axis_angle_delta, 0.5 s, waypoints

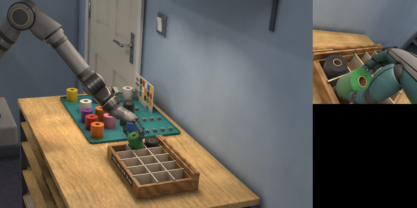R 531 -266 89, 31 0 -95, 47 -87 16, 42, tips 12 11 105, 18 66 105, 3 66 105. Base. Camera -74 -1741 803, 39 85 -35, 92 -39 7

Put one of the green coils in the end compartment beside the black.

position: 1.0 0.2 1.8; rotation: 0.01 1.00 0.03 14.5; gripper: 2.7; thumb: 0.1 1.7 -0.3; index: -0.1 -1.1 -0.2; middle: 0.0 -0.6 -0.2
base: 0.0 0.1 0.0
